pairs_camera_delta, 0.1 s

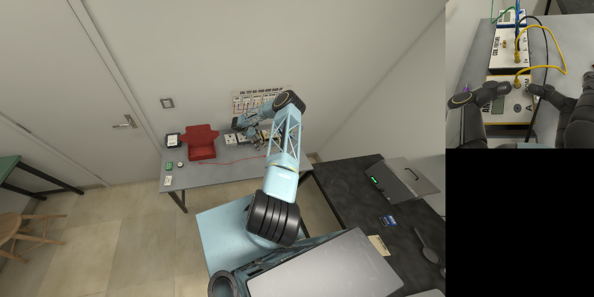R 312 -107 1288, 74 28 61, 11 84 -53, 29, tips 0 -27 159, 30 122 159, 0 25 160, -30 123 158. Camera 1027, 0 -60 -80

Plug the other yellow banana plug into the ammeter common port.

position x=-12 y=-5 z=-8 rotation rx=+0.0 ry=+0.2 rz=-0.2 grip=-1 thumb thumb_x=+0 thumb_y=+0 thumb_z=-1 index index_x=+0 index_y=+3 index_z=-2 middle middle_x=+0 middle_y=-1 middle_z=+0 ring ring_x=+0 ring_y=+1 ring_z=+0
